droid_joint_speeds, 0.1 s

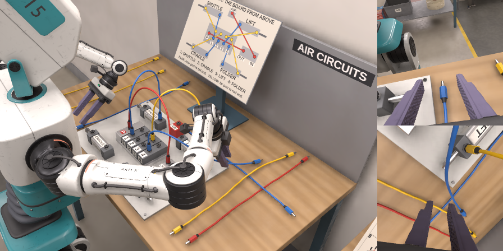R joints 103 53 -107 102 79 -67 -72, 562 -267 104, 39 2 -92, 76 56 33, 27. L joints 92 50 -117 92 122 -106 37, 279 306 47, -78 1 -63, 2 100 0, 62. Torso joints 385. Base. Camera -70 -924 1000, 45 62 -64, 81 -59 0

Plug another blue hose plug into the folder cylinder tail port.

[-0.14, -0.48, -0.13, -0.54, -0.52, 0.12, -0.35, 0.79, -0.01, 0.00, 0.00, -0.01, 0.00, 0.00, -0.01, 0.52, 0.003, 0.000, 0.000, 0.00]
